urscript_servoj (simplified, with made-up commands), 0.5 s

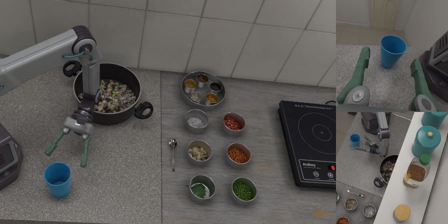R joints 17 68 110 -45 69 0, 174 -201 112, -81 -44 -38, -47 88 -1, 100. Camera -144 -715 1156, 52 33 -79, 69 -71 16
servoj([0.2916, 1.1951, 1.9276, -0.7812, 1.1959, -0.0058])
rq_move(0)

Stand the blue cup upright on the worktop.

servoj([0.2309, 1.0722, 1.8943, -0.6857, 1.3200, -0.1122])
